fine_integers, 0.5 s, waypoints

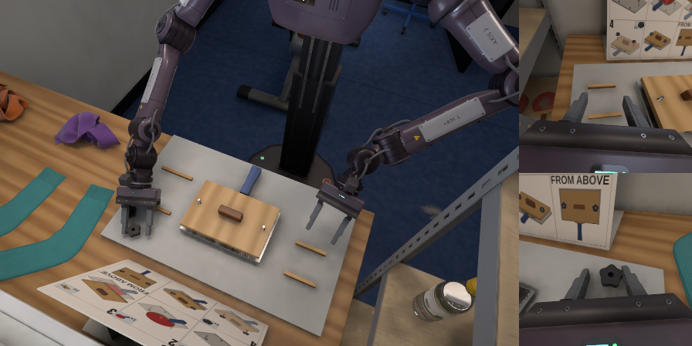R 700 -264 29, 79 29 -54, 35 -94 1, 55. L 534 212 127, 79 -13 -59, -16 -99 0, 60. Base. Camera 902 170 910, -50 -19 -84, -40 92 3
69972,-26449,2909,-25792,-4654,-14176,5479,53427,21195,12712,27298,-2203,13799,5971,0,0,0

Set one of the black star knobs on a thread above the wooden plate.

70019,-26563,2910,-25789,-4660,-14168,0,53462,21195,12788,27337,-2059,13838,5971,17,74,-4
